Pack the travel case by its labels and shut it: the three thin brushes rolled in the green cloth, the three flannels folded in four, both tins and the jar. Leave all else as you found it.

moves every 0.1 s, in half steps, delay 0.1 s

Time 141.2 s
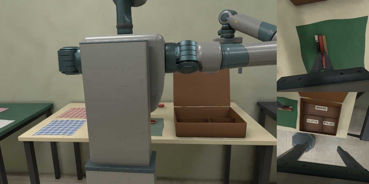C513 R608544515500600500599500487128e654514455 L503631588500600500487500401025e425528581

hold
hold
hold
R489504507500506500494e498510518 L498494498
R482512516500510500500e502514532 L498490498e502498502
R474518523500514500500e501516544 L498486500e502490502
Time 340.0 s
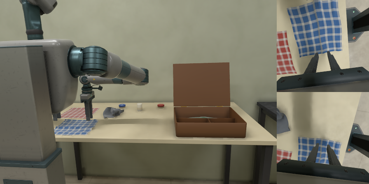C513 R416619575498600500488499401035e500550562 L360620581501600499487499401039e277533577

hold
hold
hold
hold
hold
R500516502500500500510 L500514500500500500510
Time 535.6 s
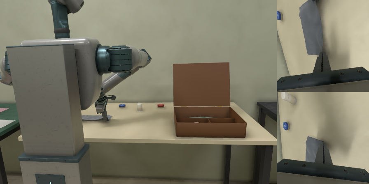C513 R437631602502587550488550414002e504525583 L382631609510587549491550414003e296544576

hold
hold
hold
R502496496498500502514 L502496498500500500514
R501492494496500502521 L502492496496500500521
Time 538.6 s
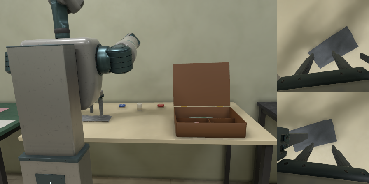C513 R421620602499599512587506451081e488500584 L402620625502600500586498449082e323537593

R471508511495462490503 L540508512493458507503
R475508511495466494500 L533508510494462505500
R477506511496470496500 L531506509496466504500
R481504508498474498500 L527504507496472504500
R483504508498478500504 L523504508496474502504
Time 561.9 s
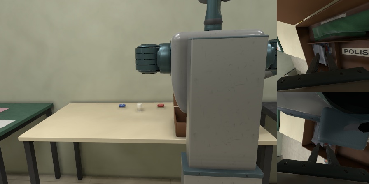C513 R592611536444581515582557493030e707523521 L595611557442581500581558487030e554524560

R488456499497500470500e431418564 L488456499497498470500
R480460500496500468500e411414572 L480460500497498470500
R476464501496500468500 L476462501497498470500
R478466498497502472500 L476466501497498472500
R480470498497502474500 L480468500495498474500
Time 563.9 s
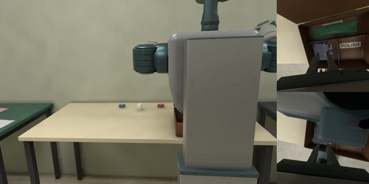C513 R582596538480597511597521489030e670492543 L585596559478597496597521487030e517513571

B505542500
B506548500
B506554500
B507559500
B507563500
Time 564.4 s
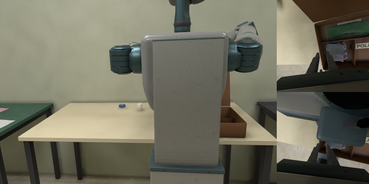C513 R553595545480597511597521489030e640492550 L556596566478597496597521487030e487513578

B508566501
B508568501
B508569500
B508569500
B508567500
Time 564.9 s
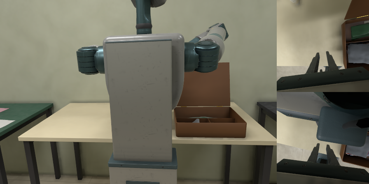C513 R516595554480597511597521489030e604492559 L519596575478598496597521487030e451513587

B508564500
B507560501
B506555501
B506549500
B505542500
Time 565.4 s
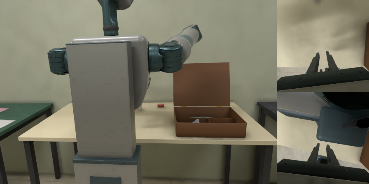C513 R487595561481598511597521489030e578492566 L490596582479598495597521487030e425513593

B504535500
B503527500
B503519500
B501510500
hold
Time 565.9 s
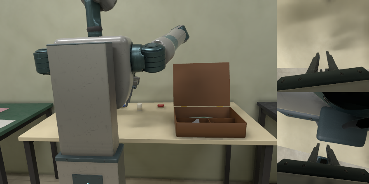C513 R472595565481598511597520489030e561492570 L475596586479598495597521487030e408513598

hold
hold
hold
hold
hold
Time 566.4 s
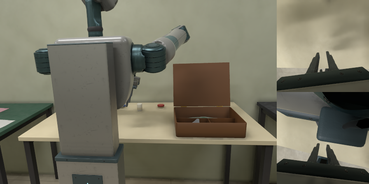C513 R473595564480597511597521489030e560492570 L475596586478598496597521487030e407513598

hold
hold
R509500509500500498503 L486498522504500498506
R521500522502500496508 L471500547507500493514
R532500535501502494500 L456500575511500489500
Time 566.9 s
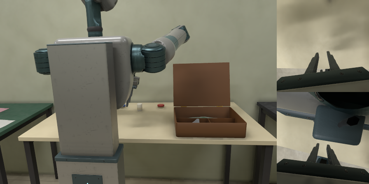C513 R473596565481598511597520489038e560492570 L474596588479598497597520487044e406513598

R539500542501502492506 L448502590513502487509
R544502551501502492500 L445502603515502486500
R545504561503502492505e521490486 L446502609517502486507
R545504580503502490500e513492491 L452504612517502486500
R541506594503502490504e504494496 L460508613517502486505
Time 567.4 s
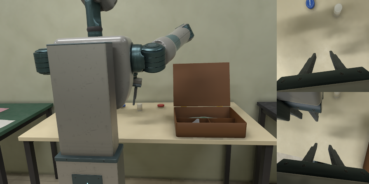C513 R482596576486598512598515488049e566491567 L464596608488599506599512488060e390512598

R538508608503504490500e496502502 L468510610517502488500
R533508617503504492504e491506507 L475512605519500488504
R531508619505504491500e483510512 L481510601519500490500
R531508619505504491504 L483512598517500490505
R529510620505504491500 L485512598517502490500
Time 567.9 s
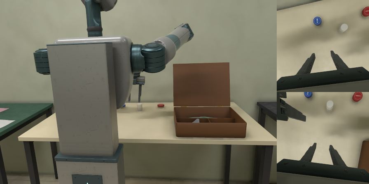C513 R490598600493599514599509486061e565490567 L458599631497598518599505488074e380515597

R528512622503504492500 L489516600517502490500
R522516622503504492500 L491520600517502492500
R517520621503504494504e453536531 L497524599515500492504
R515524615506504495500 L501528597513500494500
R510526610 L506530592512500497500
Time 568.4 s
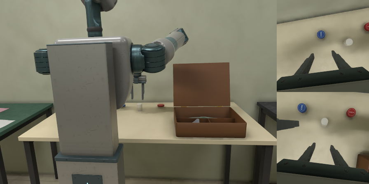C513 R495602626499599515599504484065e559496572 L456604653503596528599500488078e378520597

R509526602504504498500 L509528583512500499500
R506524592504502498500 L510526573510500499500
R505520578504502498500 L507522564510500499500
R503516566504502498505 L506520556508500499505
R502514554504502498500 L505516544508500499500
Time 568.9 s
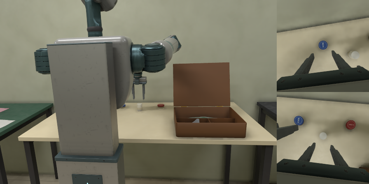C513 R497608647501599516598502482065e549505577 L457610670504594534599500488080e386526598

R503510542504502498497 L504510534506500499497
R501506526 L502506520
hold
R500498502
hold
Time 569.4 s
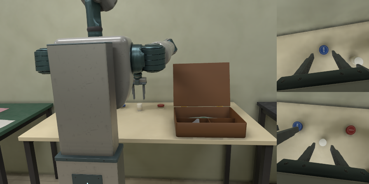C513 R497610654502598517598501481067e544510579 L458612676505593537599500488080e391529598

R500498496500500500500
hold
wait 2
R500520502500500500497 L504522504502500500503
R501544506500500500494 L507548511502500500495
R501566508 L510568519
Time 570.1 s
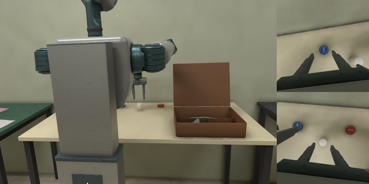C513 R497610654502598517598501481066e544511579 L458613677505593537599500488083e391529598

R501570512 L511572523
R503566510 L508568521
R501558508502500500497 L506560517502500500497
R500546504502500500507 L504548516502500500507
R500536502 L501538512
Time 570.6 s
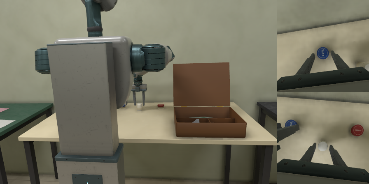C513 R497624657502599517598501481058e539522581 L460628682505593537599500488072e401540596

R500522502 L501522508
R500510500
hold
hold
hold
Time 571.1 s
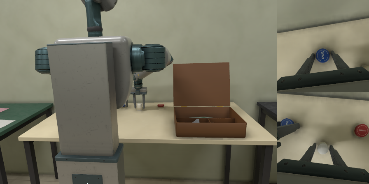C513 R497630658502598517598501481058e538526581 L460633684505593538599500488072e406544595

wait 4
L497496494
hold
hold
hold
R500498498500500500495 L500496496500500500495
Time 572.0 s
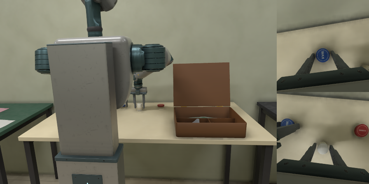C513 R497630658502598517598501481058e538526581 L460633684505593538599500488072e405543595

hold
R500498496500500500495 L500496496500500500495
L498496496500500500495
R500498496500500500495 L498496496500500500495
L498496496500500500495
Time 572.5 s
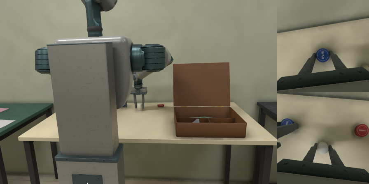C513 R497630658502598517598501481043e538526581 L460633684505593538599500488060e406543595

R500498498500500500495 L500498496500500500495
hold
L500498496500500500495
hold
R500498498500500500495
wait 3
R499480494e494486503 L499480492
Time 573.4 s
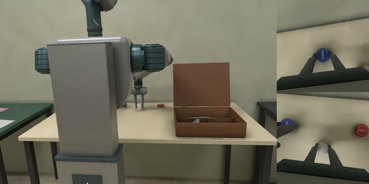C513 R497630658502599517598501481041e538526581 L460633684505593537599500488057e406543595

R501460492e506472499 L498460486
R504434485502500500500e520452498 L500436478500502500500
R509422473 L500424464500506500500
R521420451 L506426441498516500500e437446509
R531430430 L507434419496528500500e431448510
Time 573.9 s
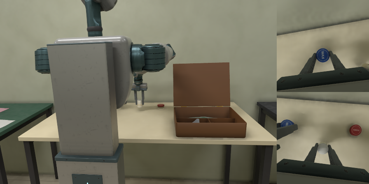C513 R498620655502598518598501481041e541518580 L460623680505592538599500486057e399537596

R539446413 L511448402494536501500
R542458405 L514458394494540501500
R543466401 L516466390494542501500
R545470398e572456460 L516470390496544500500
R545472398e568458458 L516472390498544498500
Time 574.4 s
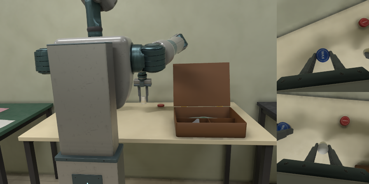C513 R507609637502598518598502481041e558504573 L463613660514593533592501460057e383528597

R543472399e569464454 L516472390498544498500
R543472399e579488449 L516470390498544498500
R545470400e582500445 L516472390500544498500
R548472402e578500443 L518474389500544498500
R550476404e570490442 L522476387500544498500
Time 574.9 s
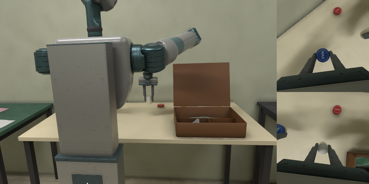C513 R516604616502598518598502481041e575497562 L466608637524593527574500433057e372523596

R552480406 L525480385500544500500
R556486409e573508434 L531486382500544500500
R563490415e580526425 L535492383498544502500
R567494418 L541494383498544502500
R570498420 L543496381496542502500e535494508
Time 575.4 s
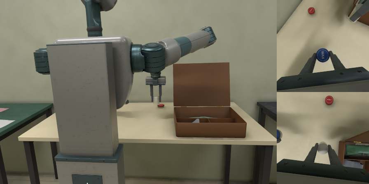C513 R528600598502598518598502481041e592497548 L473604613532593518550500413057e369521595

R570498422 L543498381498542502500e543494509
R568498422e566532408 L541498381498542500500
R566498422e562538405 L541498383498542500500
R566498424 L540498387498542498500
R563498429 L538500389498540498500
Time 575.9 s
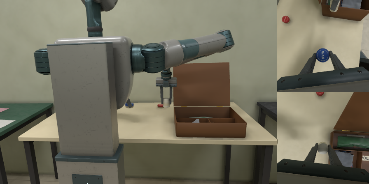C513 R543600581502598518598502481041e607503528 L482604588534594507521500402057e377520597

R557496435 L533498400500536498500
R548496440 L530498410500532498500
R542498447e528532423 L526498423500528496500
R537498456 L523498433500524496500
R530498462 L518498444500520496500
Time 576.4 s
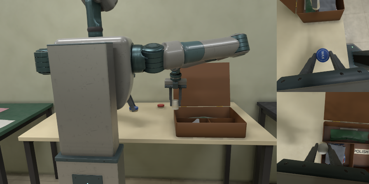C513 R556600568502598518598502481041e618510504 L490604567537593498494500400057e388522598

R523498471 L515498456500516498500e528502501
R514498480 L509498471e516498502
Le510496501
hold
hold
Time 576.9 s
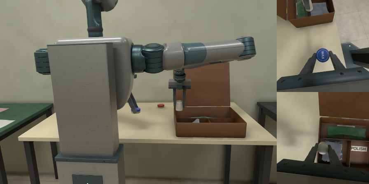C513 R559601564502598518598502481041e619512498 L492604562537593495487500401057e392522598

hold
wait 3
L496500498
hold
hold
L498498498
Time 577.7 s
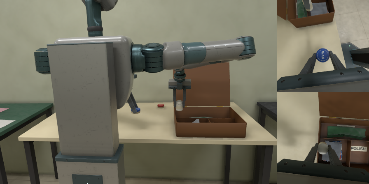C513 R559601564502598517598501481041e619512498 L492605562537593495487500401057e391522598

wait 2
B500498500
B500493500
B500484500
B500476500
B500468500
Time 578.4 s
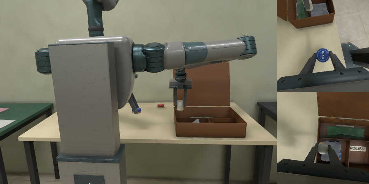C513 R562600564502598517598501481041e623512497 L495604562538593495487500401057e395522598

B499461500
B499454500
B500449500
B500444500
B499440500
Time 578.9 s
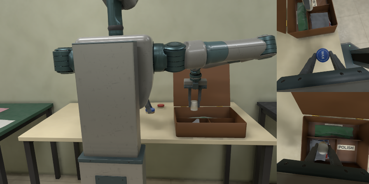C513 R585600560502598518598501481041e645512494 L518604558537593495487500401057e417522595

B499437500
B499436500
B499435499
R496496498 B500435499
B500437500
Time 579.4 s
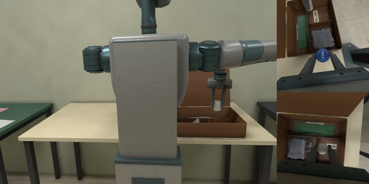C513 R619601556502598518598501481041e679512490 L552605554537593495487500401057e451522590

B499440500
B499443500
B500447500
B500453500
B500459500
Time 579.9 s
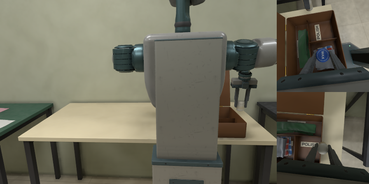C513 R651600551502598518598502481041e711512486 L584604549537593495487500401057e483522586

B500466500
B499474500
B499482500
B500490500
hold
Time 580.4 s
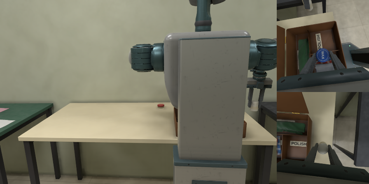C513 R669601549502598518598502481041e729511484 L602605547537593495487500401057e501522584

hold
hold
hold
hold
hold
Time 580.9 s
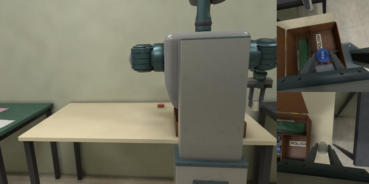C513 R668600549502598517598501481041e728512483 L601605547537593495487500401057e501522584

hold
hold
L519502490
L544508481
L571512470
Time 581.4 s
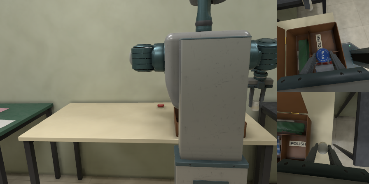C513 R669600549502598517598501481041e729512483 L602605547537593495487500401057e502523584

L585516467e596520493
L591522464
L590532462
L583544467
L571556472
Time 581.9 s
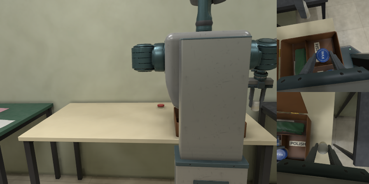C513 R669601549502598517598501481041e729512483 L620609540537593495487499401057e521528582

L554562478
L540564483e546550479
L525560489e527542485
L513554493
L504546496
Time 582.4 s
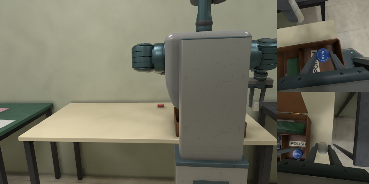C513 R669600549502598517598501481041e728512483 L632622536537593495487500401057e534538578

L502538498
L500524498
hold
hold
hold
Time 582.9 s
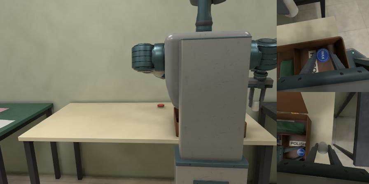C513 R669600549502598518598501481041e728512483 L633630536537593495487500401057e535544576

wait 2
L498500500
L500502500
L500504498
L500506498
L498506498502500500500
L498504498
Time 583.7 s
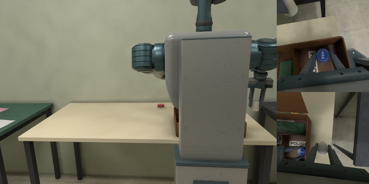C513 R669600549502598518598501481041e729512483 L633631536537593495487500401057e535545576

L498502498
L498504498
hold
L498498498
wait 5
L498498498500500500514
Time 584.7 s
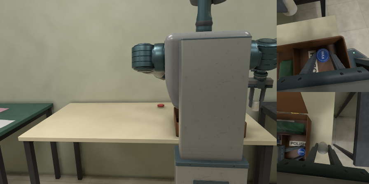C513 R669600549502598518598501481041e728512483 L633632536537593496487500401057e535545576

L498498498500498500512
hold
hold
hold
hold
L490478499
